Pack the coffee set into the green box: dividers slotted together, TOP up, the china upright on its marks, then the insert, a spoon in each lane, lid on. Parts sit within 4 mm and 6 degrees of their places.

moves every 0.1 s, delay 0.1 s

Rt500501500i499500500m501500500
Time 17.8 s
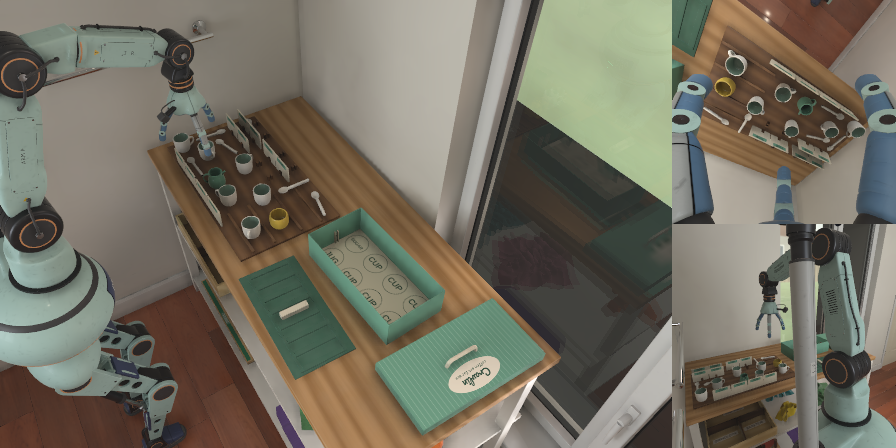C547 R411731547501600500443500582142t500418647i571541647m429541647e349645491

R504502494500506500500t500512500i490494500m510494500
R510506485500515500500
R518511473500526500500t500511499i491495499m509495499
R525514463500536501500t500507499i491495499m509495499
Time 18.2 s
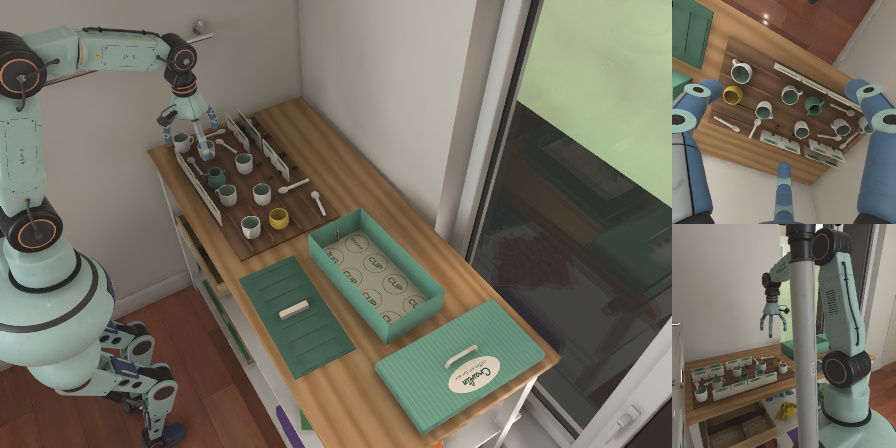C547 R414733542501600501457500590125t500429647i561535647m439535647e349645490

R528517456500543501500t500506500i490495500m510495500
R527518452500546500500t500505500i490494500m510494500
R524518450500546500500t500506500i489494500m511494500
R521518449500546501500t500507500i490494500m510494500
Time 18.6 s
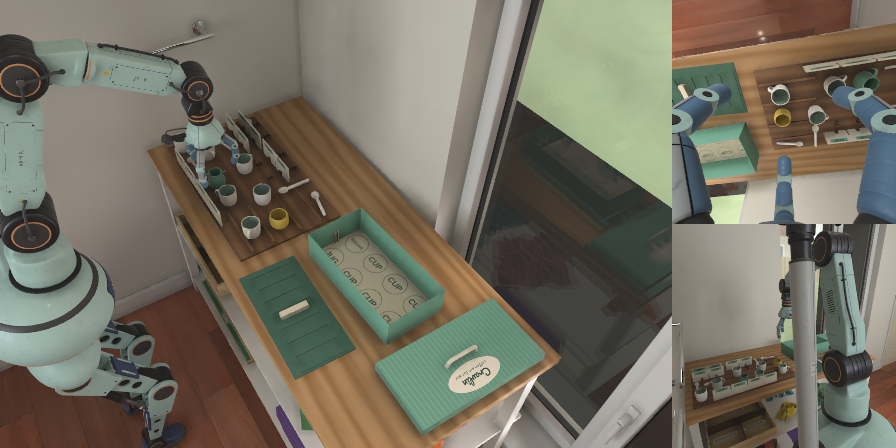C547 R426740523499600502520498598104t500437647i551529647m449529647e352646488

R518518448499546501500t500508500i490494500m510494500
R515518447499546501500t500508500i490494500m510494500
R512518446499546501500t500508500i490494500m510494500
R509518446498546501500t500509500i490494500m510494500
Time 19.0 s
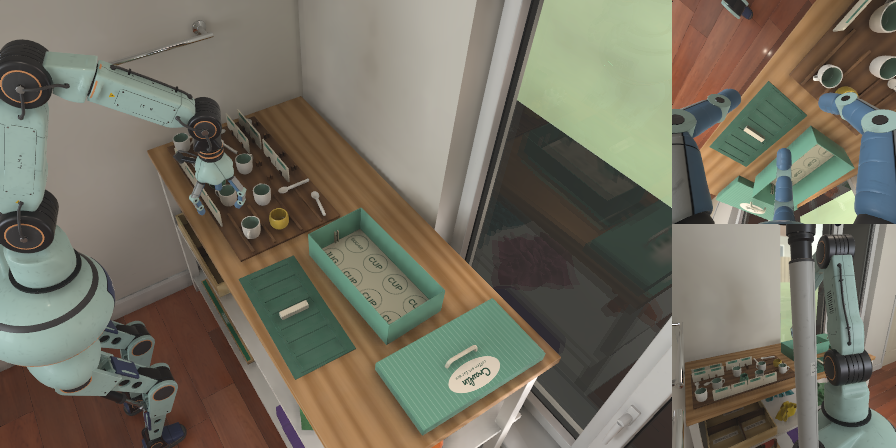C547 R433748499499600503579499561080t500446646i539523647m461523647e357647485

R505517446498545501500t500510500i490494500m510494500
R502516446498545501500t500512500i490494500m510494500
R499513446499545501500t500512500i489494500m511494500
R496511446499546501500t500512500i496497500m504497500
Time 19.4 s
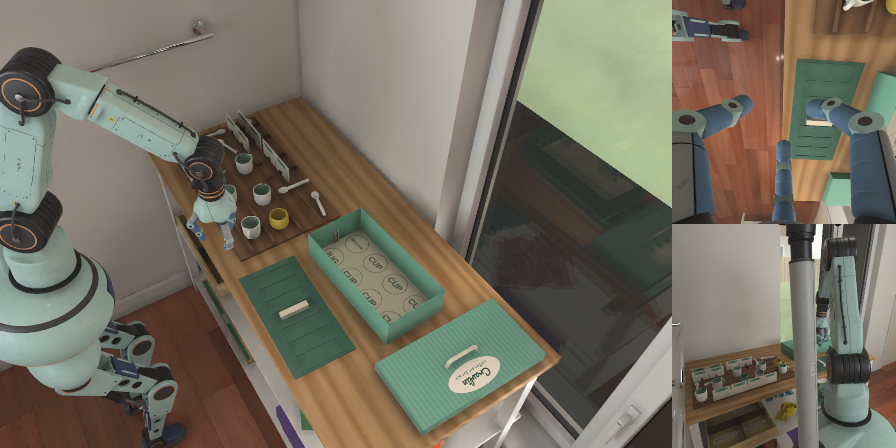C547 R435756476498600503600502497053t500459647i527516647m473516647e362648480

R493507447498546502500t500512500i495497500m505497500
R491504449498544502500t500512500
R490502456498538502500t500506498i488493496m512493496
R491501466498530501500t500504500i499499500m501499500
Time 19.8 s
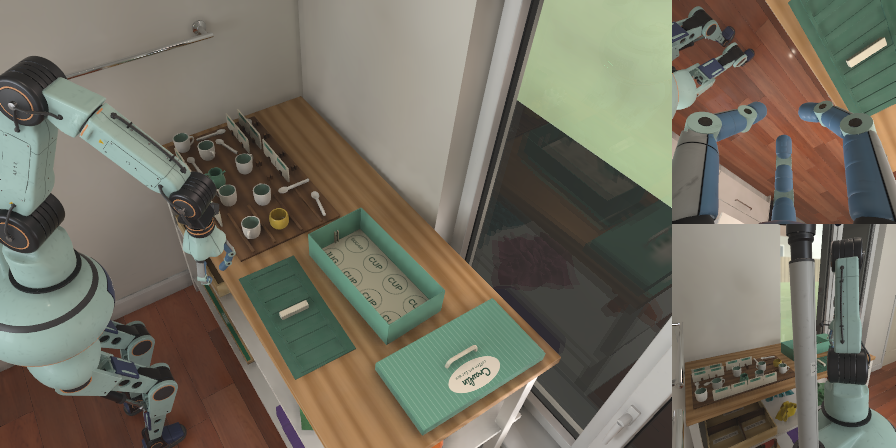C547 R431758452498600504575504434035t500473647i522512647m478512647e364648473

R495500479499518501500t500508497i490494495m510494495
R498500492499507501500t500515494i484491491m516491491
Rt500500501i504503501m496503501
hold
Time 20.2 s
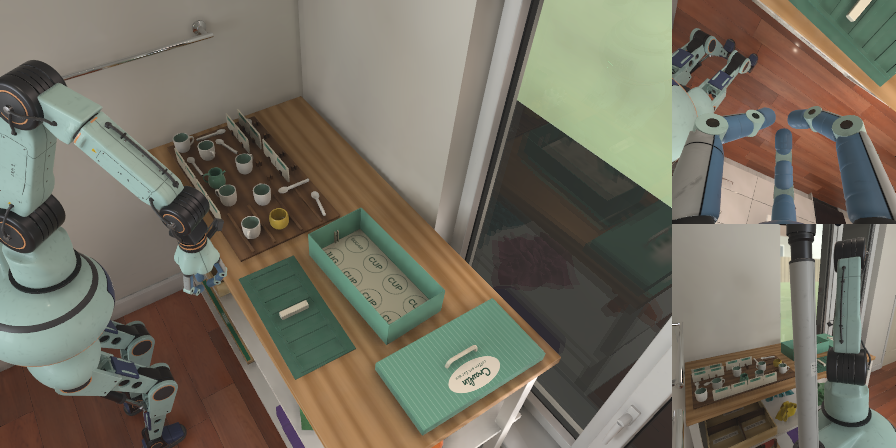C547 R429759445497600503558504419007t500485642i508504641m492504641e364649470

hold
B500500502
Ri502501501m498501501 B501499507
Rt500499500 B501499514
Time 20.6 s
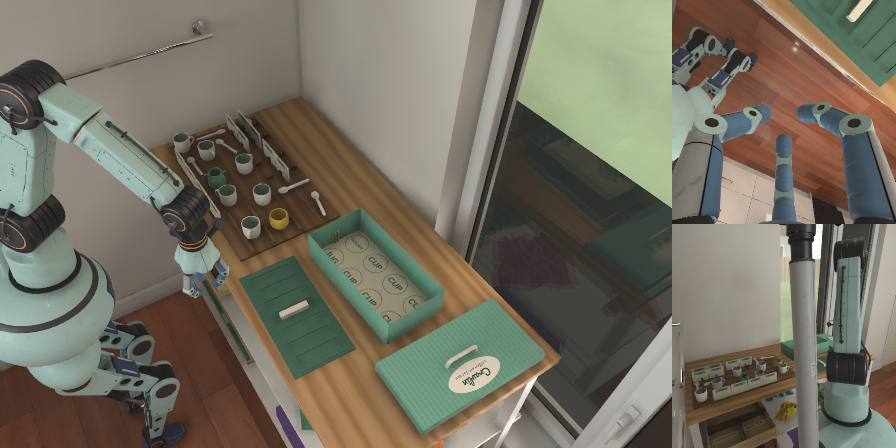C547 R429759445497600503559504419031t500477647i520512646m479512646e364648471

B501499521
B502498528
B503497535
B503497542
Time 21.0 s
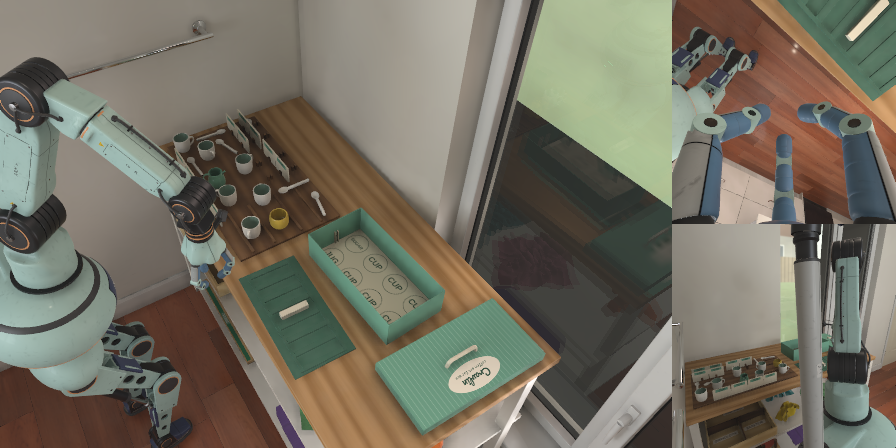C547 R432759452497600503565504424032t500476647i521512646m479512646e365648472

B504497547
B504496553
B505495559
B505495563
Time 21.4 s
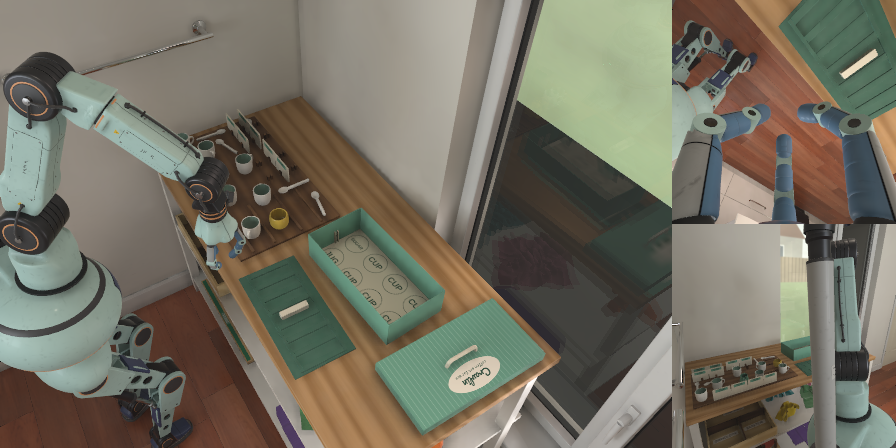C547 R437759468497600502575504434032t500476647i521512646m479512646e368648477

B505495568
B506495571
B506495576
R501500500 B506495578
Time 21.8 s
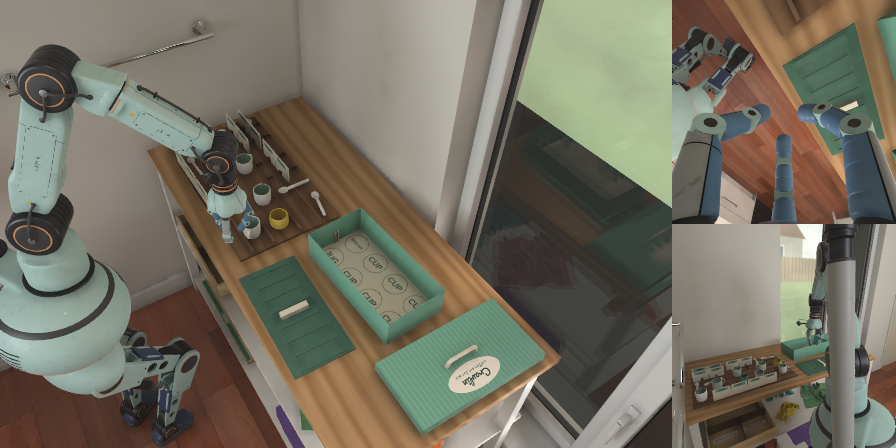C547 R440759490496600501588504452032t500476647i521512646m479512646e370648484

B506495579
B507494581
B507494582
B507494583
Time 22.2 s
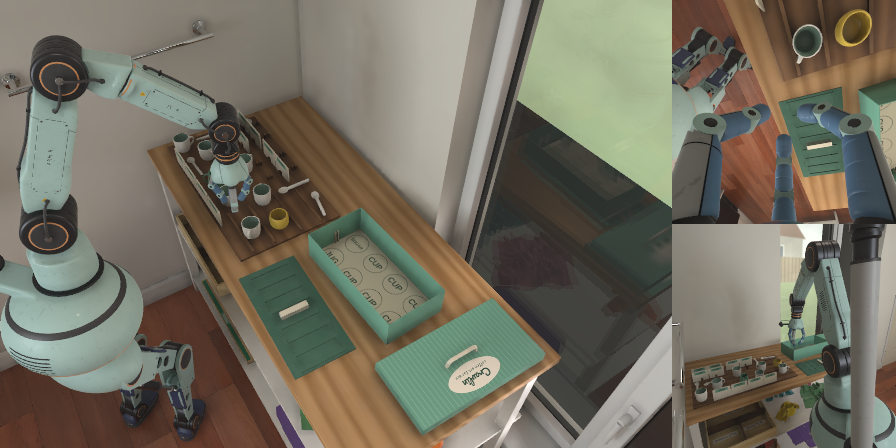C547 R437758516496600500597504475032t500476647i521512646m479512646e371649493

B506494584
B506494583
B507494581
B507495579
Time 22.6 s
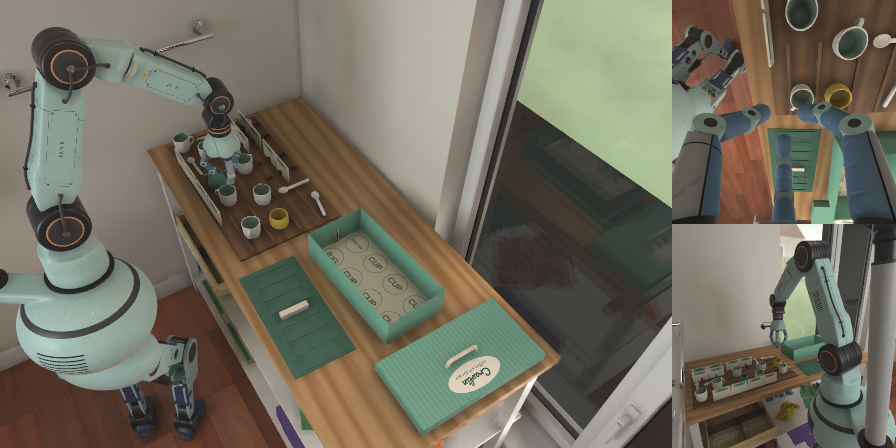C547 R428758541496600499600504500032t500476647i521512646m479512646e369649502

B506495575
B505495573
B505495571
B505495566
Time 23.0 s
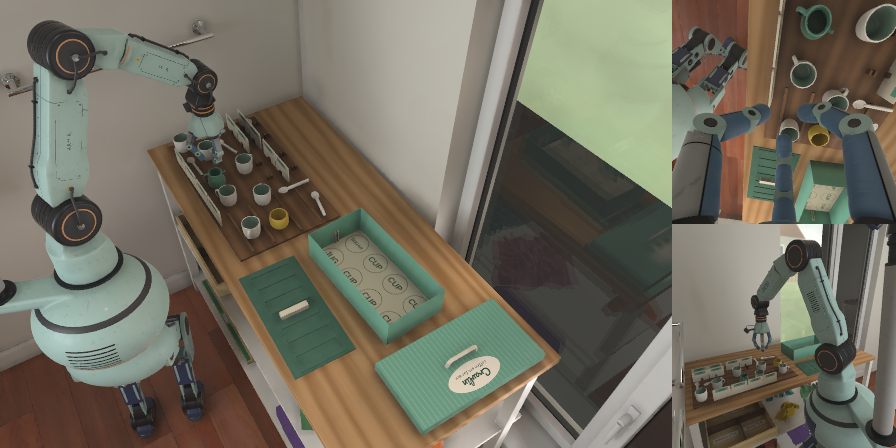C547 R414759561496600498597504523032t500476647i521512646m479512646e366648510

B505495561
B505496555
B504497551
B503497545
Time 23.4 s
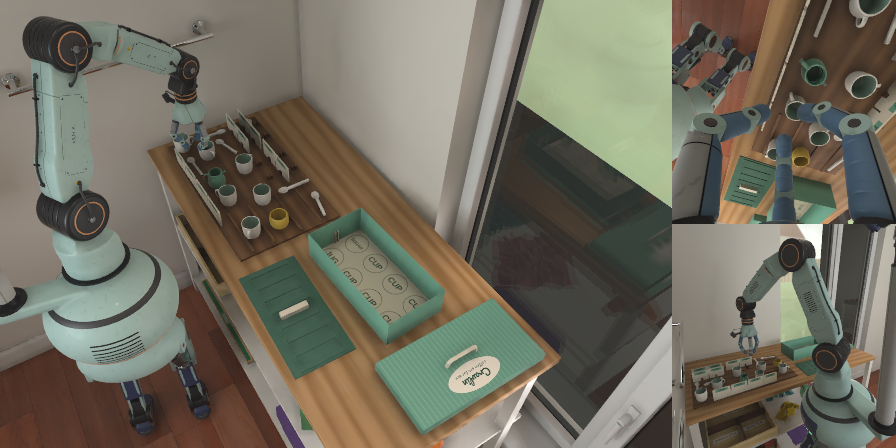C547 R400759574497600498591504540032t500476647i521512646m479512646e362648515

B503497538
B503497531
B502498526
B501499519
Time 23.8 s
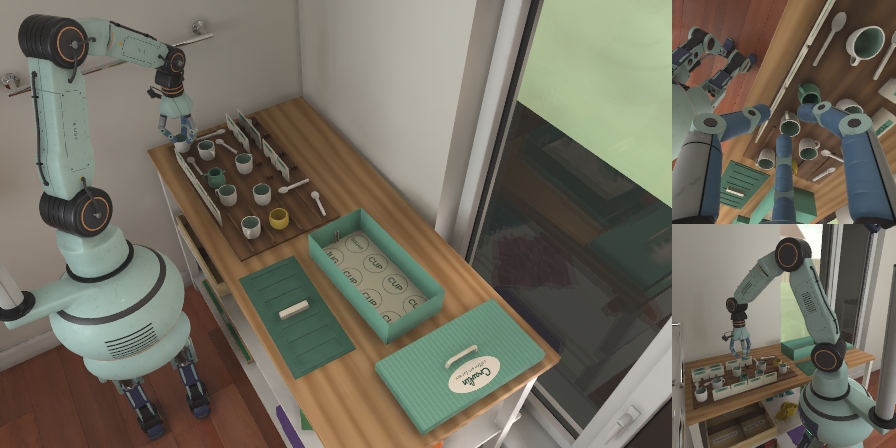C547 R391759581497600497586504550032t500476647i521512646m479512646e359649518

B501499511
hold
hold
hold
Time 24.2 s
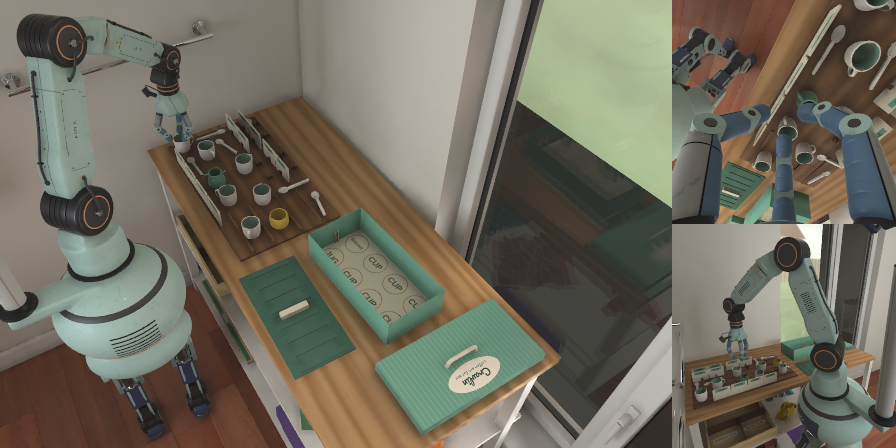C547 R388759583497600497585504553032t500476647i521512646m479512646e358649519

hold
hold
hold
R501515502
R501531505
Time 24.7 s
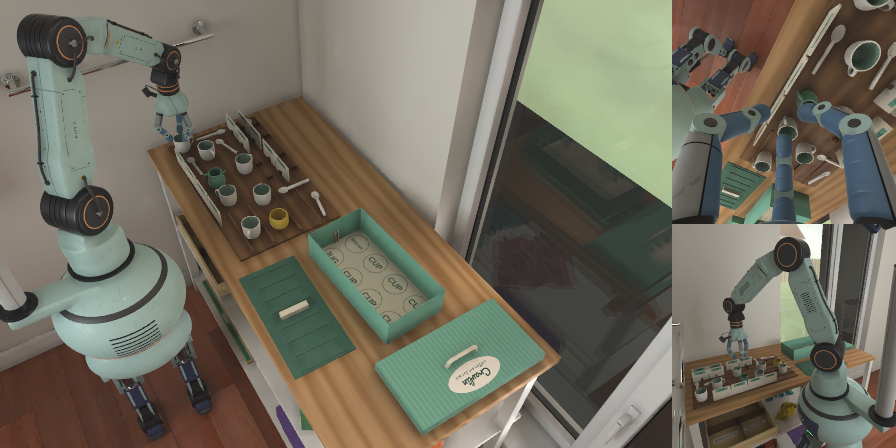C547 R388759583497600497585504553032t500476647i521512646m479512646e358648519

R501546508
R502555509501499500500
R502551507
R501542506
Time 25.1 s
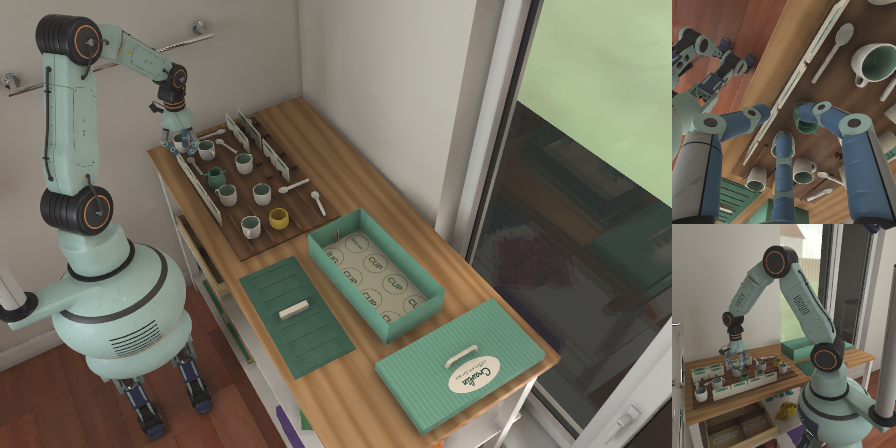C547 R389777586497600497585504553032t500476647i521512646m479512646e362655531

R501526503
R501511501
R500503500
hold
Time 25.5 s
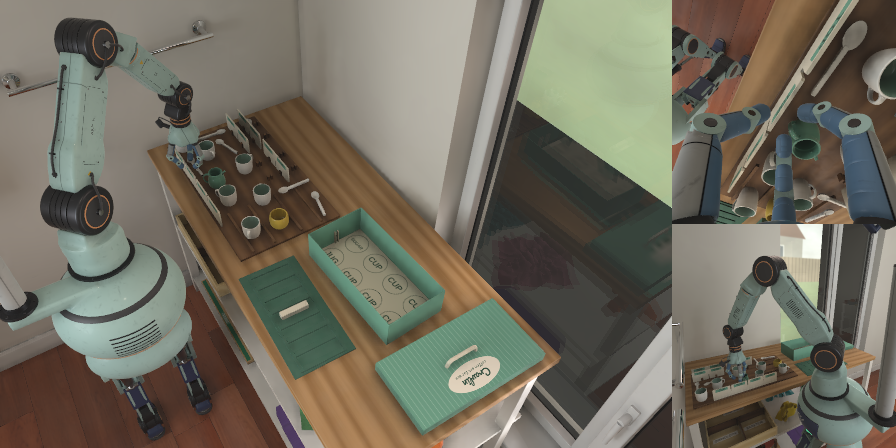C547 R389790587497600498584504553032t500476647i521512646m479512646e366661539

hold
R500500500
R500502500t500505500i496498500m504498500
R500508500
R500513501t500505500i496498500m504498500
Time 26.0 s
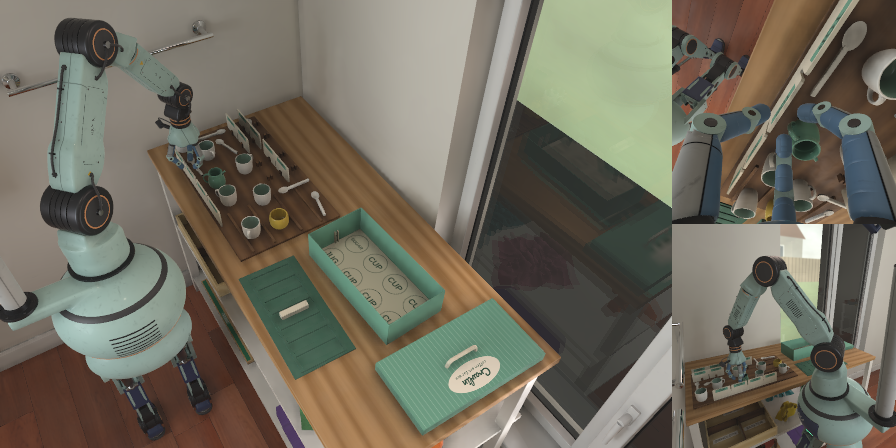C547 R389790587497600498585504553031t500477647i520512647m480512647e366661539

R501515501501500500500t500505500i496497500m504497500
R500513500t500505500i496497500m504497500
R500512499t500505500i496497500m504497500
R500511500t500505500i496498500m505498500
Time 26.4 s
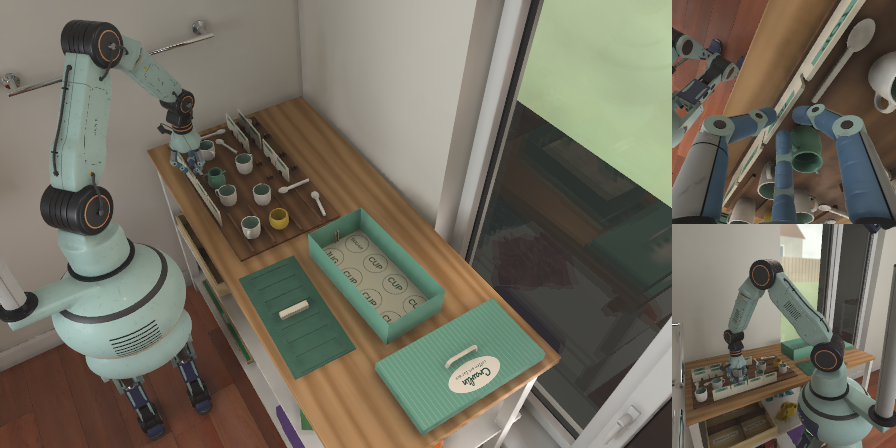C547 R389796588497600499585503553018t500484647i515509647m484509647e367664543

Rt500505500i495498500m505498500
R500502500t500505500i495498500m505498500
Rt500505500i495497500m505497500
Rt500499500i495497500m500499500
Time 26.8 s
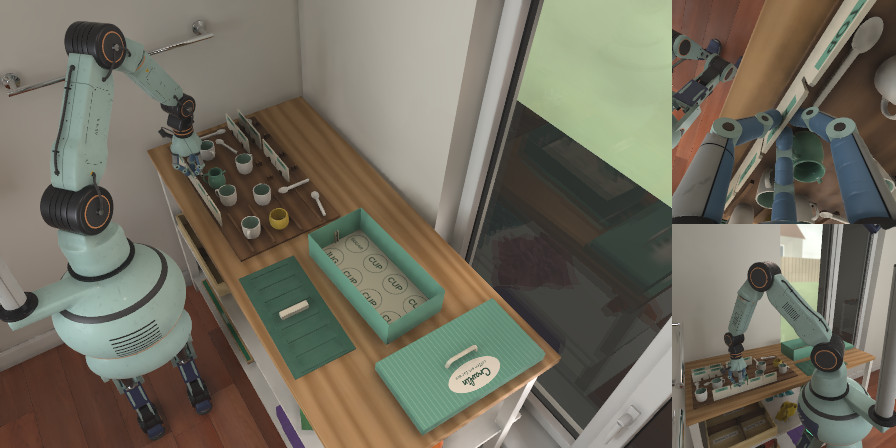C547 R389799588497600499585503553008t500489647i511507647m489507647e368666544

Rt500499499i495496499
Rt500502499m502498499
Rt500512495i489493493m512493493
Rt500519490i481488485m522487485
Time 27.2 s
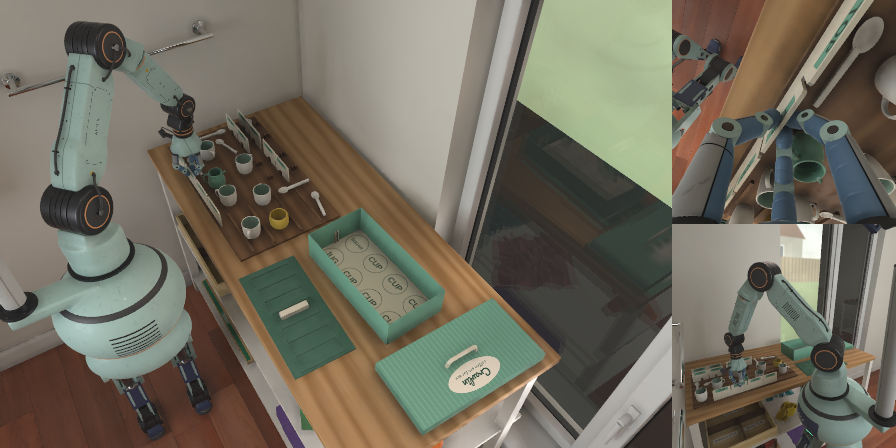C547 R389799588497600499585503553006t500488647i507505648m490506647e368666544

Rt500524486i475484478m526484479
Ri476484479m524485481
hold
R500499500i477484480
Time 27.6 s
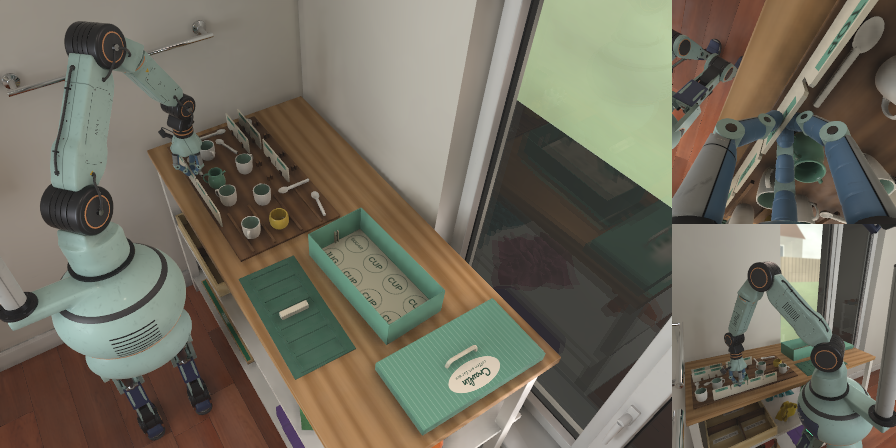C547 R389799588497600499585503553000t500491647i505505646m494505645e368666544

R500492500
R500484500
R500478500
R500476500
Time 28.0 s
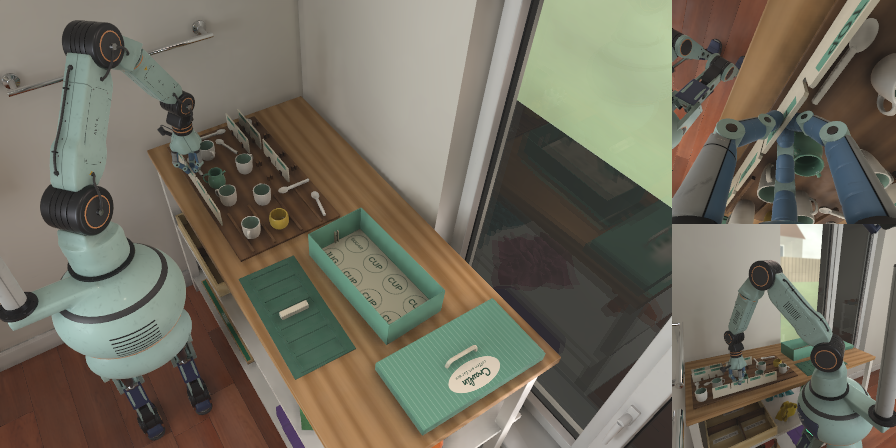C547 R389796588497600499585503553000t500491646i505505646m494505645e367664542

R500484500
R500495500
hold
hold
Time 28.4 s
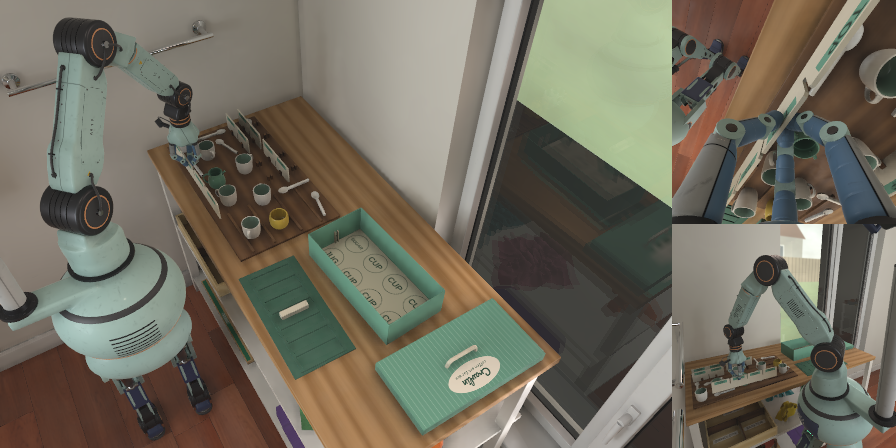C547 R389789588497600499585503553000t500491646i505505646m494505645e365660538

R503486498
R509472495
R524472485
R540479474499499500500
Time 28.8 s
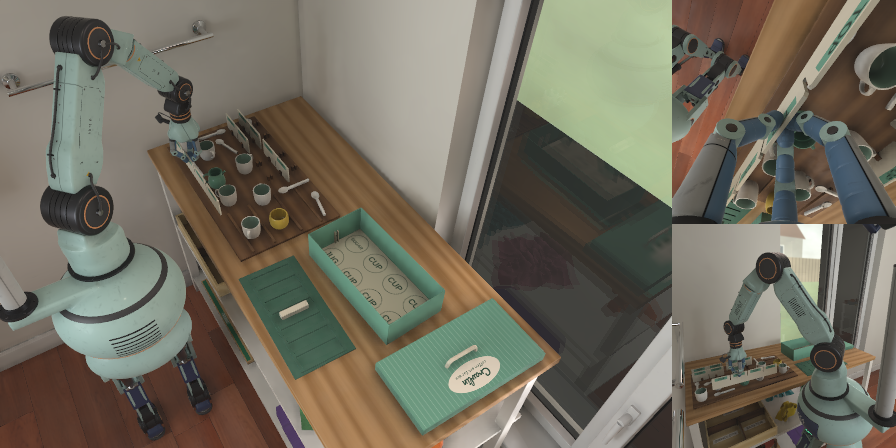C547 R391783587497600499585503553000t500491646i505505646m494505645e365657535

R550487468
R554493466
R554496465
R554497465499499499500
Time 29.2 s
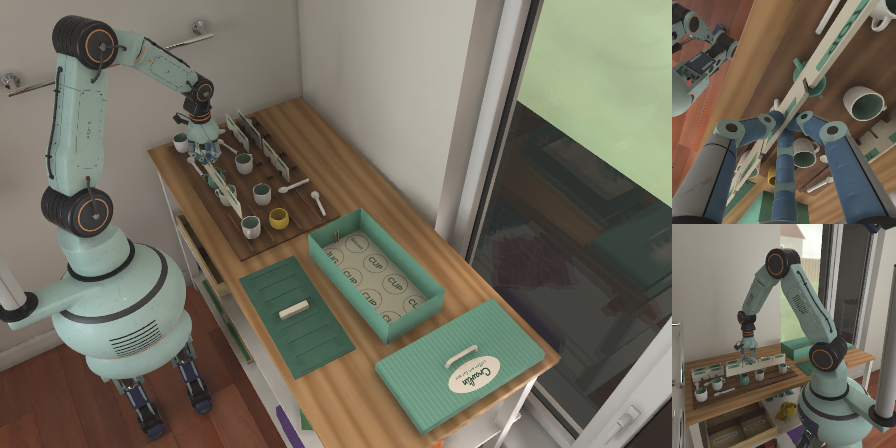C547 R411776574496600499584504554000t500491646i505505646m494505645e372654527

R553498466
R554498465
R555498466
R555498466
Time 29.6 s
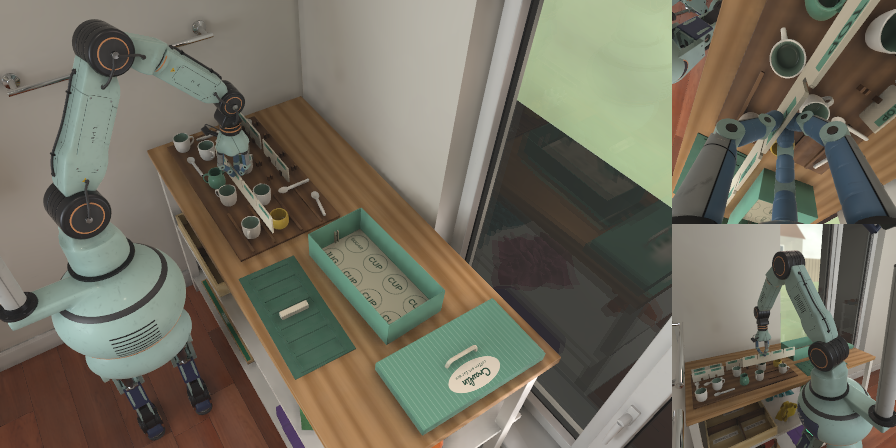C547 R435775558496600498584504555000t500491646i505505646m494505645e383655522

R555497465499499499500
R554497465
R555498465
R555498465
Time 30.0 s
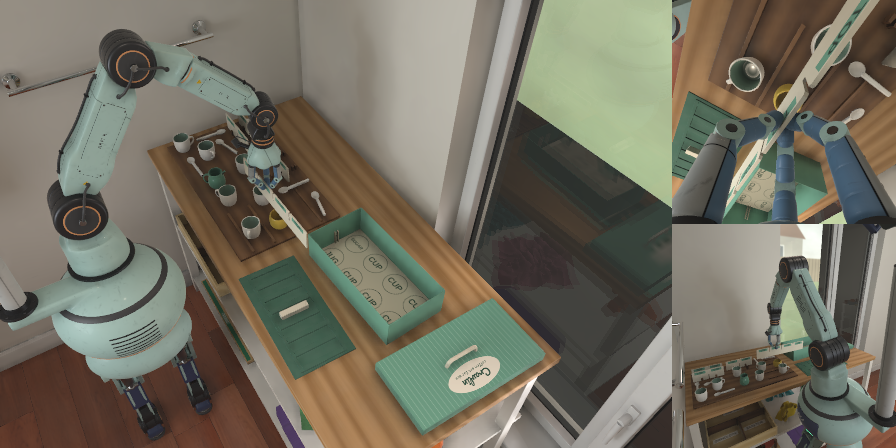C547 R458774542497600498583504555000t500491646i505505646m494505645e396659517

R554498466499499499500
R554498466
R554498466
R555498465499500499500
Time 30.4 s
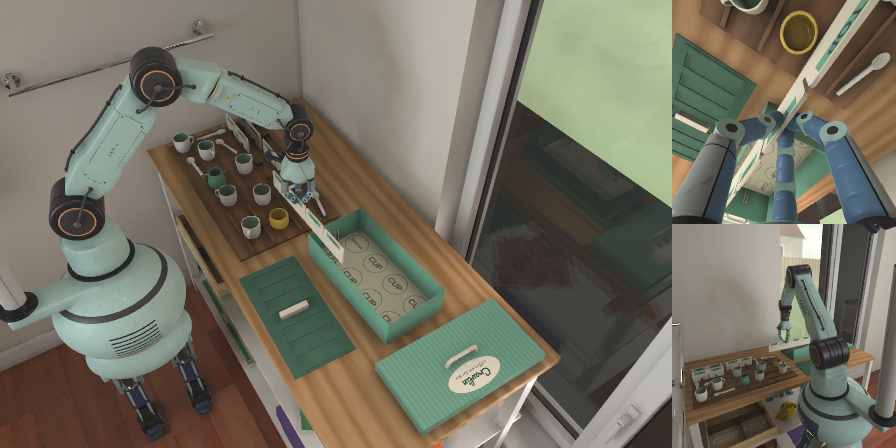C547 R482772527497600497583504556000t500491646i505505646m494505645e411667511

R554498466
R555497466
R554497466499499499500
R552499467
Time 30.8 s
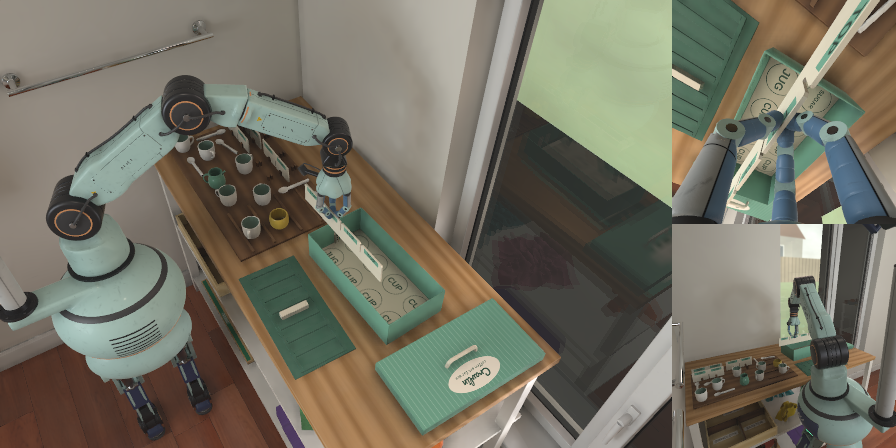C547 R506771511497600497583505556000t500491646i505505646m494505645e427680503

R542506473
R528513482
R514513492
R505509498
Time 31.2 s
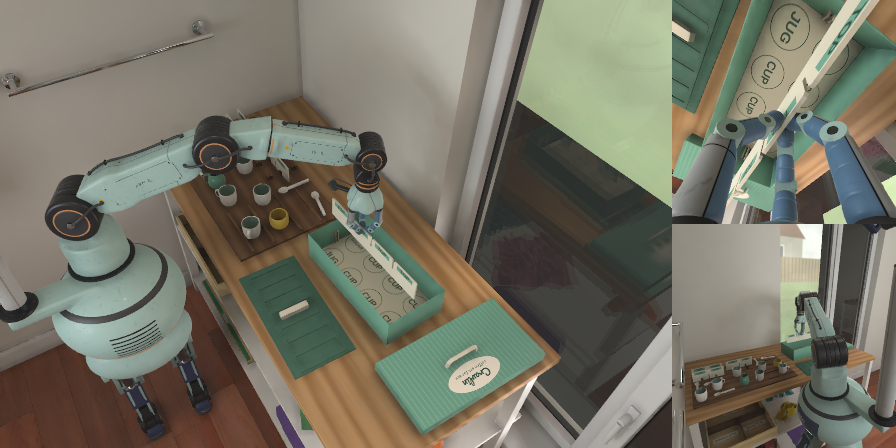C547 R524773499497600496582505557000t500491646i505505646m494505645e439701495

R501505501
R500503501500500499500
hold
R500500500
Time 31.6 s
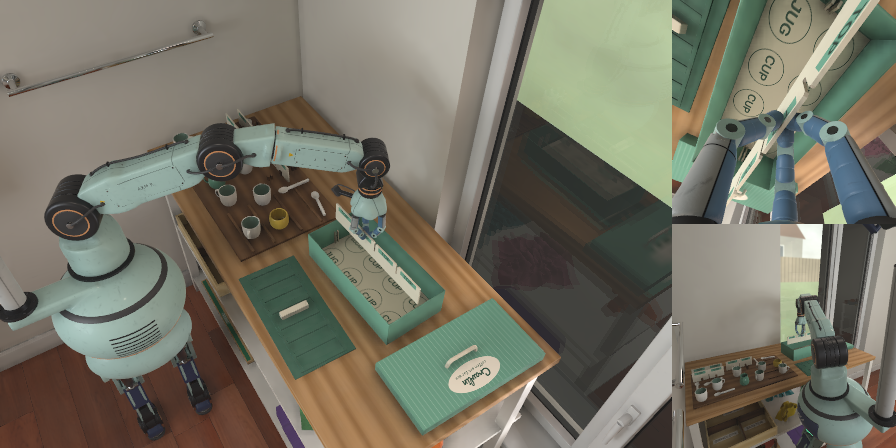C547 R525776499498600496582504557000t500491646i505505646m494505645e440703495

hold
hold
R499509500500500499500
R498518499
R498522499501500500500
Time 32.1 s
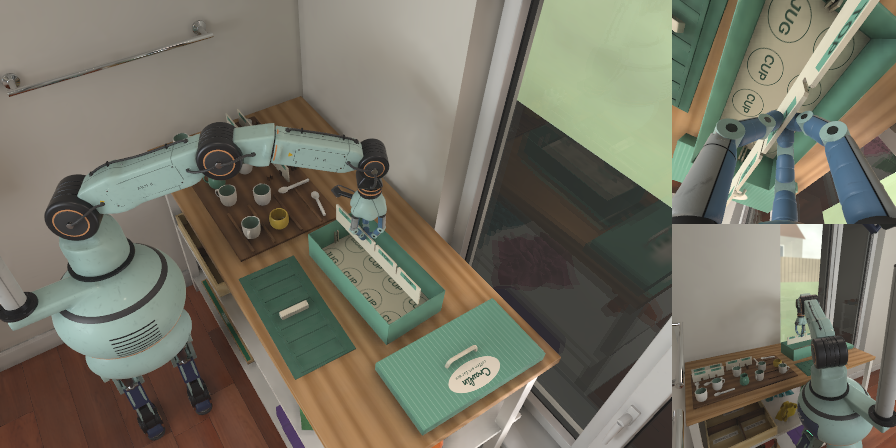C547 R525778499499600496582504557000t500491646i505505646m494505645e440702495

R500521500
R500515500
R500508500
R500503500
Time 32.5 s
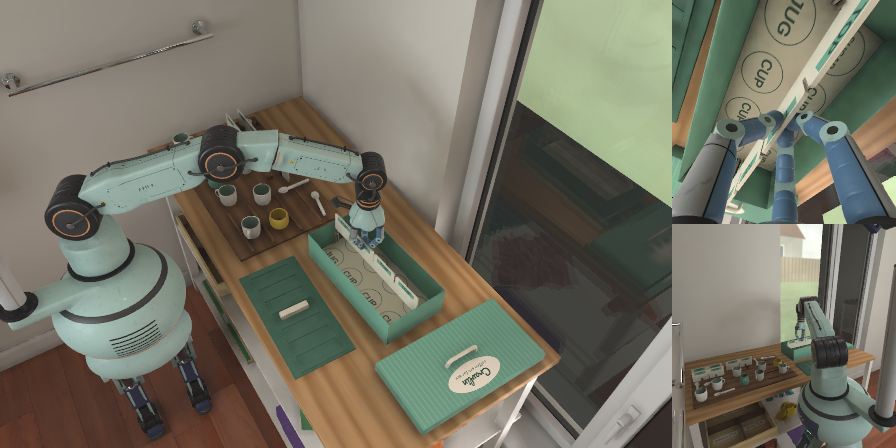C547 R524786498498600497582503557000t500491646i505505646m494505645e441705495

hold
hold
hold
R500500499
R500501499
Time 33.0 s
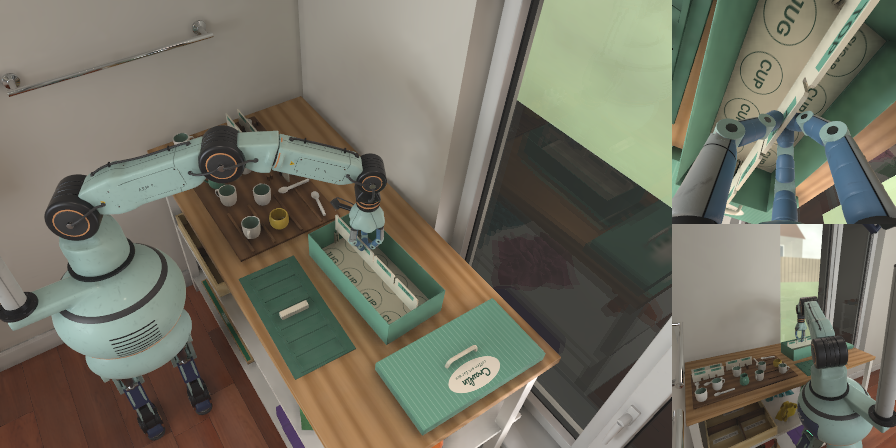C547 R524787498498600497582503557000t500491646i505505646m494505645e441705495

R500502499
R500503500
R500503500
R500502500
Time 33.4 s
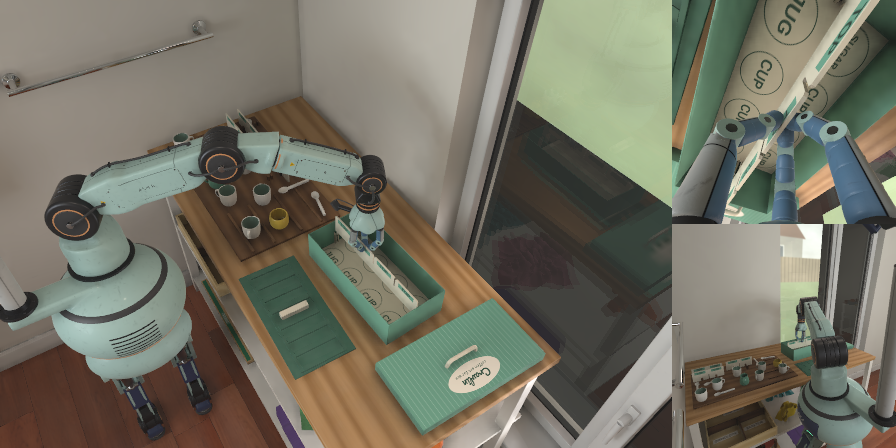C547 R524788498498600497582503557000t500491646i505505646m494505645e441705495

R500502500
hold
R501502501
hold
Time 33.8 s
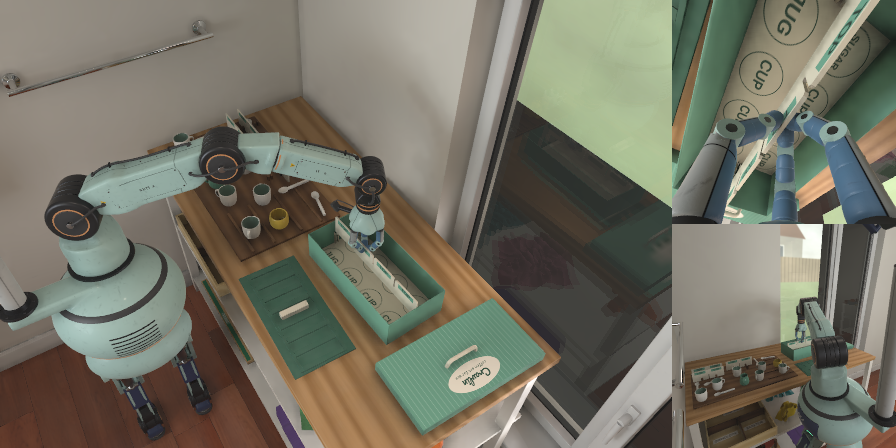C547 R525789498498600497582503557000t500491646i505505646m494505645e441706495

R500502500
hold
R499501499
R499502499
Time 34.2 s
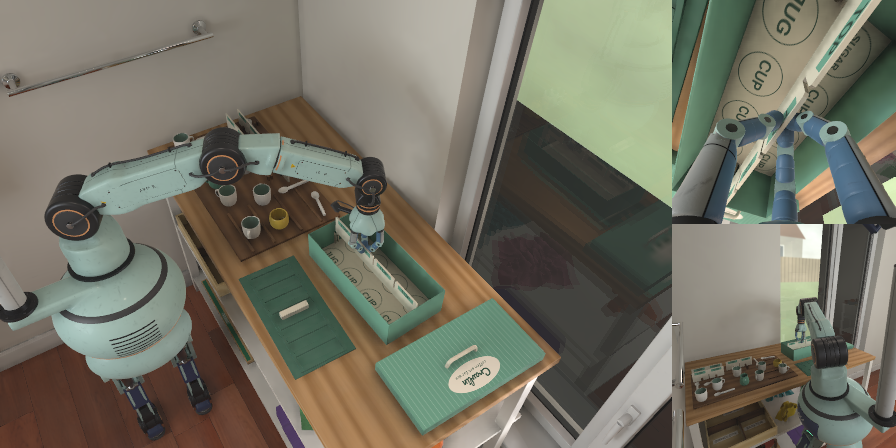C547 R525790498498600497582503557000t500491646i505505646m494505645e441706495

hold
R501502501
hold
R501502501
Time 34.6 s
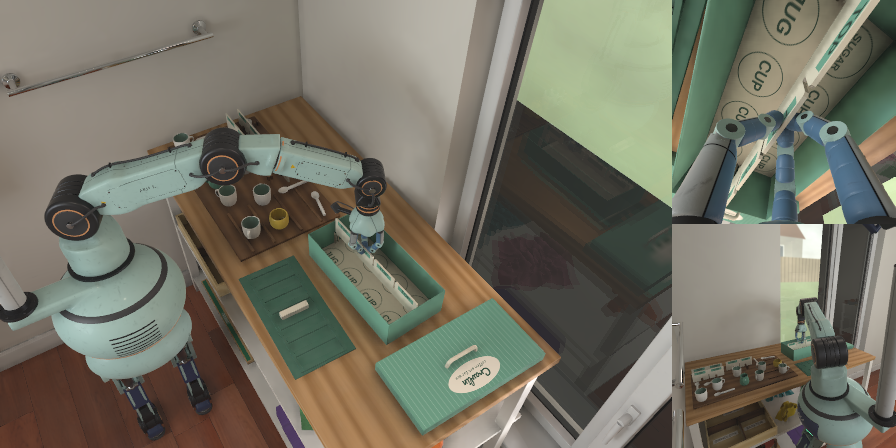C547 R525791498498600497582503557000t500491646i505505646m494505645e441707495

hold
R499501500
R499502499
hold
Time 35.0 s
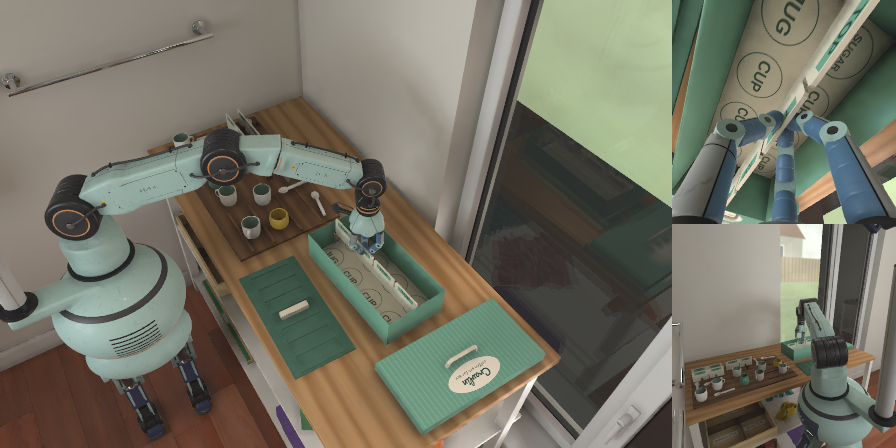C547 R525791498498600497582503557000t500491646i505505646m494505645e442707495

R500502500499500500500
hold
hold
hold
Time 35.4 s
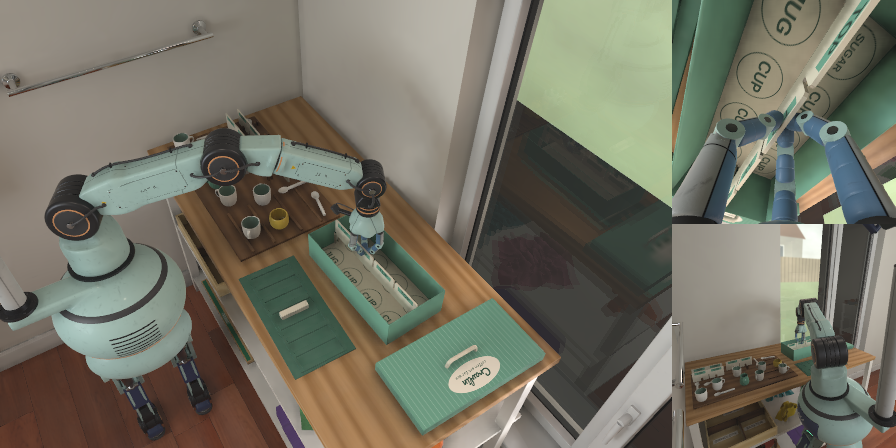C547 R525792498498600496582504557000t500491646i505505646m494505645e442707495

R500505500
R500511500500500499500
R500514500
R500514500
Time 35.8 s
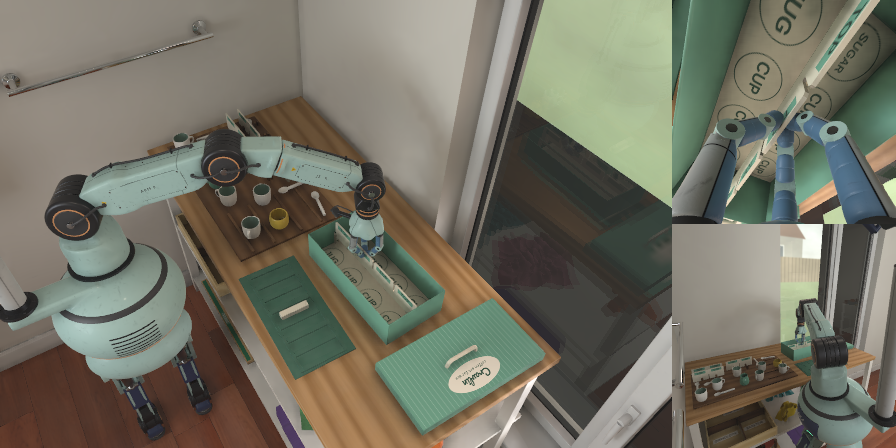C547 R525795498499600496582503557000t500491646i505505646m494505645e442708495

R500513500
R500512500
R500507500
hold
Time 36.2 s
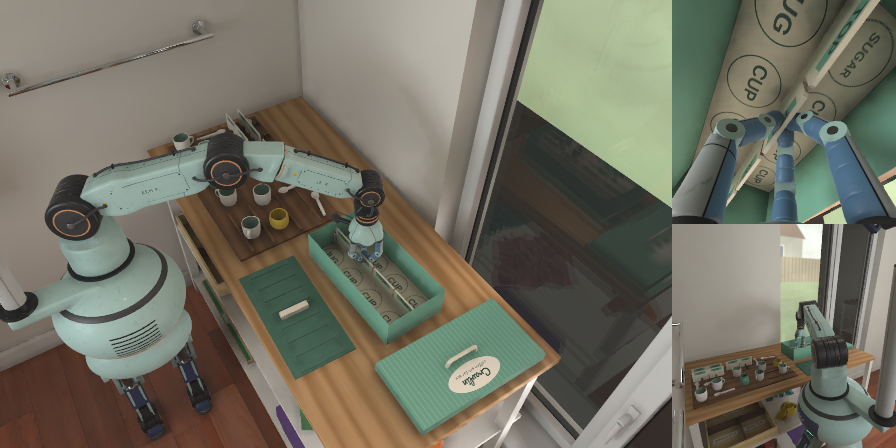C547 R525800498499600496582503557000t500491646i505505646m494505645e443711495

R500501500
hold
Rt500517491i482488486m518488487
Rt500506497i493496496m507496496
Rt500499500i501500500m499500500
Rt500497500i503501500m497501500
Rt500495500i504502500m496502500
Rt500485499i513506500m488506500
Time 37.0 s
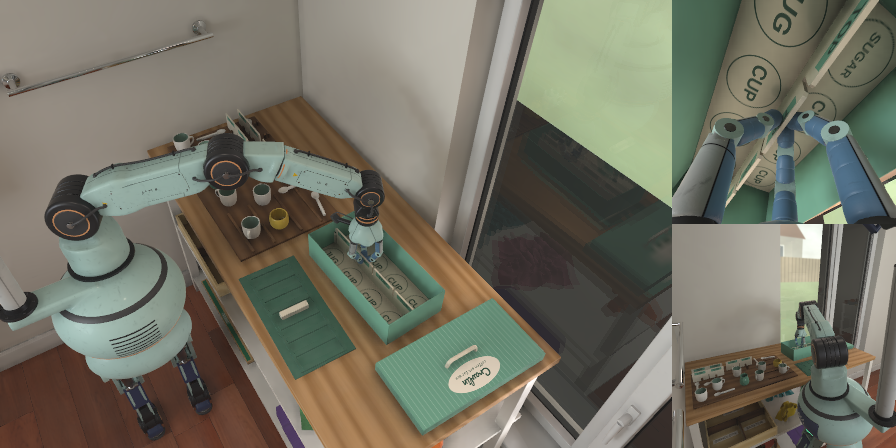C547 R525800498499600496582503557004t500489647i507506647m493506646e443711495

Ri514506500m487506501
Rt500491500i511504500m490504501
Rt500498500
Rt500501500
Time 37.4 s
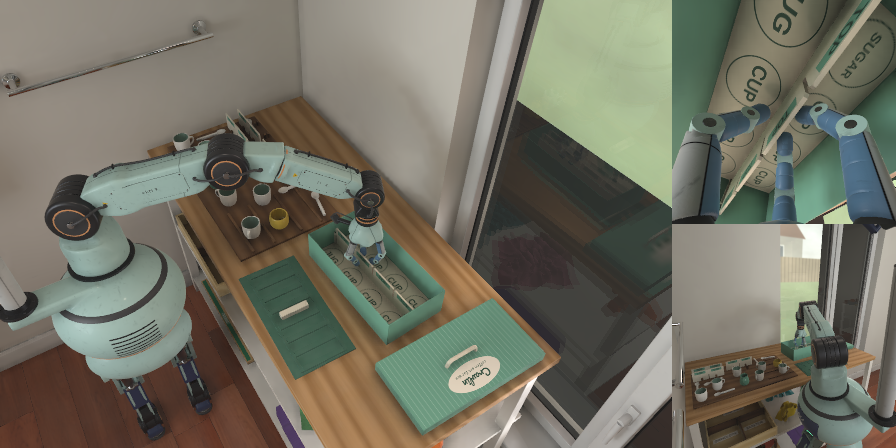C547 R525801498499600496582503557030t500475646i519512646m481512646e443711495

Rt500501500m499500500
R500499500
R500497500
R500494500
R500490500
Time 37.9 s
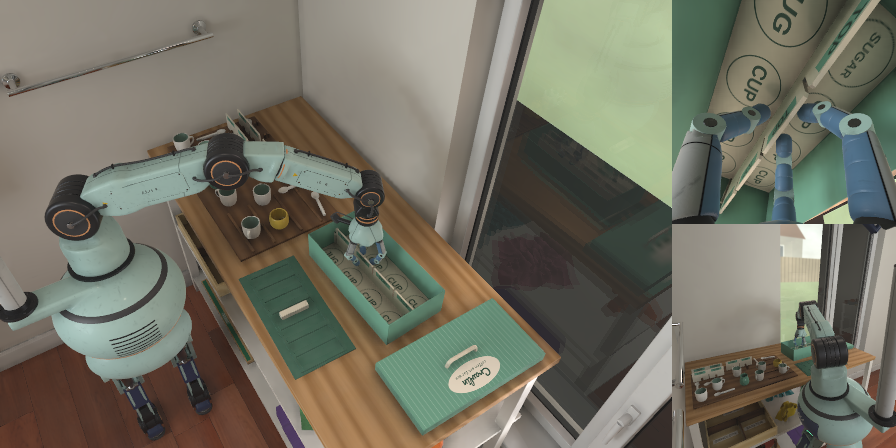C547 R525800498499600496582503557032t500476646i521512646m480512647e443711495

R500482501
R498475503
R489470514
R479469528
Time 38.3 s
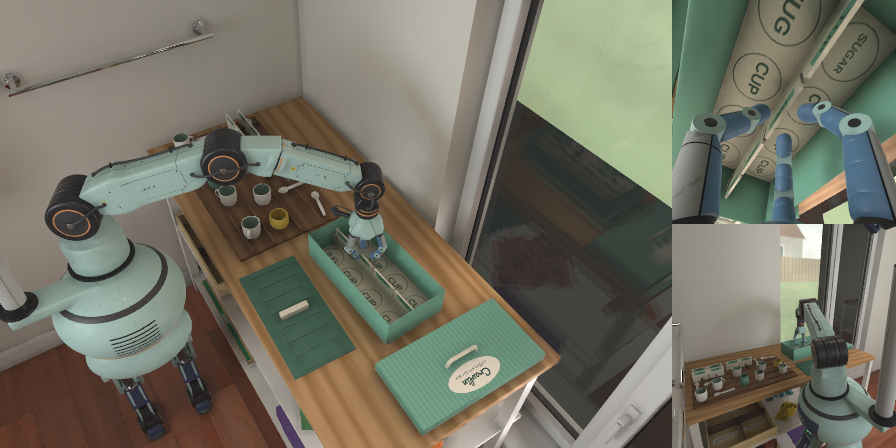C547 R524793499500600496582503557032t500476647i521512646m479512647e441706496

R470480541
R465494548500501501500
R463501550
R462502551
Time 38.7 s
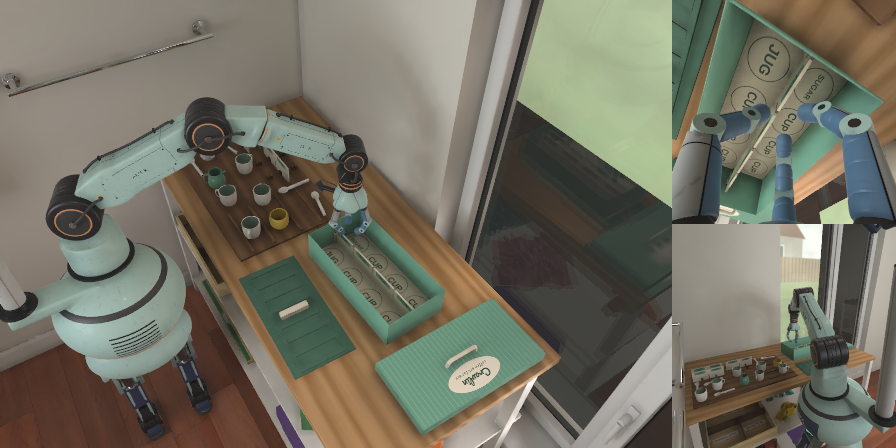C547 R512784515500600496583503556032t500476647i521512646m479512647e433691505

R463501550
R462501551
R463501549501501501500
R463501550
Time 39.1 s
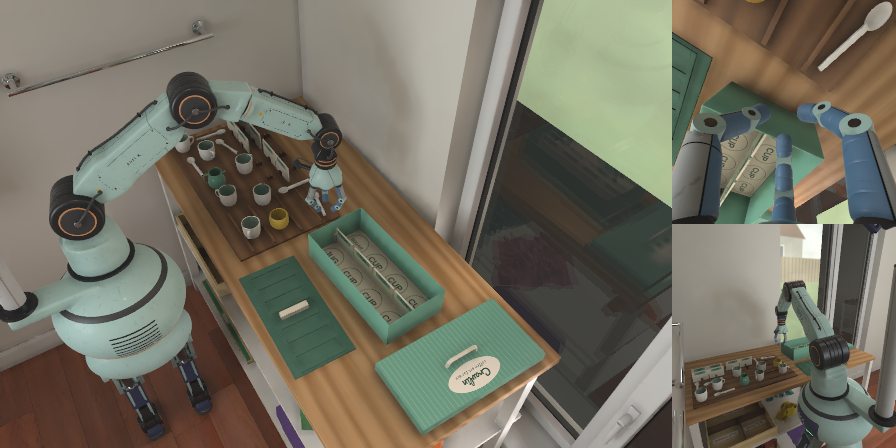C547 R496785538499600496583503556032t500476647i521512646m479512647e423683517

R463501550
R463502550
R462501551
R463501550
